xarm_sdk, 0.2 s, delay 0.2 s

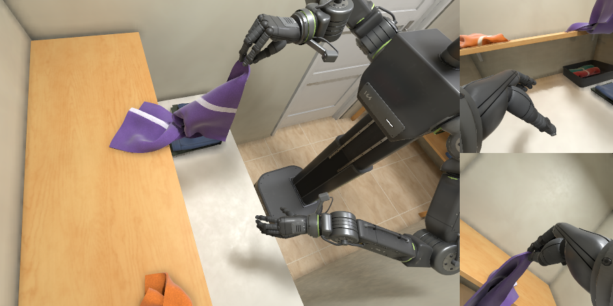R 606 -93 681, 70 3 -72, 72 3 70, 0, tips 13 33 105, 21 43 106, 6 43 107, -8 36 47, -18 35 43. L 547 176 312, 21 -57 -79, -98 -7 -21, 81, tips 13 11 103, 18 -89 104, 3 -89 106, -11 -90 102, -23 -88 86. Base. Camera 809 244 980, -27 -40 -87, -93 33 14
right.set_servo_cartesian([606.0, -92.9, 680.6, 135.8, -0.1, 92.8])
right.set_gripper_position(0)
right.move_thumb(12.9, 32.5, 105.1)
right.move_index(21.0, 42.9, 105.8)
right.move_middle(5.5, 43.2, 107.2)
right.move_ring(-8.4, 35.9, 47.0)
right.move_little(-18.5, 35.1, 42.8)
left.set_servo_cartesian([547.4, 175.8, 312.2, -165.1, -35.0, -94.9])
left.set_gripper_position(850)
left.move_thumb(12.9, 10.7, 103.2)
left.move_index(17.7, -88.7, 104.4)
left.move_middle(3.5, -89.1, 105.6)
left.move_ring(-10.5, -89.6, 102.2)
left.move_little(-23.2, -87.5, 85.9)
base.move(0.0, 0.0, 0.0)

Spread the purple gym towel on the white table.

right.set_servo_cartesian([577.8, -66.1, 650.1, 136.5, 0.1, 93.8])
right.move_thumb(19.1, 75.3, 75.5)
right.move_index(12.5, 19.4, 92.5)
right.move_middle(2.4, 19.4, 89.9)
right.move_ring(-8.4, 35.4, 47.3)
right.move_little(-18.2, 35.1, 42.8)
left.set_servo_cartesian([547.3, 175.9, 312.2, -165.0, -35.0, -94.9])
left.move_thumb(12.9, 10.9, 103.2)
left.move_index(17.6, -88.9, 104.4)
left.move_middle(3.5, -89.3, 105.5)
left.move_ring(-10.5, -89.7, 102.2)
left.move_little(-23.3, -87.9, 85.7)
base.move(0.2, 0.0, 0.0)
